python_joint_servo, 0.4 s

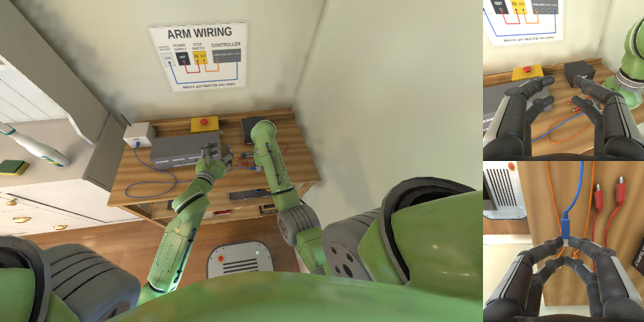R joints -9 -20 68 62 50 -140 60, 474 -154 67, 3 -6 -100, 100 1 2, 2, tips 19 -5 146, 18 13 146, -18 6 147, -18 -4 147. L joints -31 -48 47 120 2 -58 118, 468 18 246, 89 -32 -33, -34 -94 0, 28, tips 18 23 147, 18 -22 147, -18 -23 146, -18 22 146. Torso joints 707. Base. Camera 101 -9 739, 53 -7 -85, -14 -99 0
right.servo_j([-0.149, -0.347, 1.181, 1.085, 0.875, -2.443, 1.055])
right.gripper.move(0.002)
right.move_thumb(0.019, -0.005, 0.146)
right.move_index(0.018, 0.013, 0.146)
right.move_middle(-0.018, 0.006, 0.147)
right.move_ring(-0.018, -0.004, 0.147)
left.servo_j([-0.540, -0.845, 0.822, 2.101, 0.031, -1.004, 2.054])
left.gripper.move(0.028)
left.move_thumb(0.018, 0.023, 0.147)
left.move_index(0.018, -0.022, 0.147)
left.move_middle(-0.018, -0.023, 0.146)
left.move_ring(-0.018, 0.022, 0.146)
torso.move(0.707)
base.move(0.000, 0.000, 0.000)

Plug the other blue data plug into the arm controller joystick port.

right.servo_j([0.044, -0.450, 1.208, 1.285, 1.181, -2.330, 0.654])
right.gripper.move(0.000)
right.move_thumb(0.019, 0.013, 0.136)
right.move_index(0.018, -0.013, 0.133)
right.move_middle(-0.018, -0.021, 0.131)
right.move_ring(-0.018, 0.023, 0.130)
left.servo_j([-0.538, -0.845, 0.822, 2.100, 0.033, -1.003, 2.053])
left.gripper.move(0.029)
left.move_thumb(0.018, 0.022, 0.147)
left.move_ring(-0.018, 0.022, 0.147)
